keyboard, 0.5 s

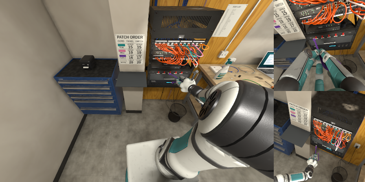R 329 452 546, -12 32 94, 43 87 -24, 1, tips 0 -10 148, 9 -3 151, 6 6 151, -4 6 151, -8 -4 150. Base. Camera 1622, 0 73 69, 100 0 0

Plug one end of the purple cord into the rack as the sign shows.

> d98 r24 s7 i23 e6 l12 z59
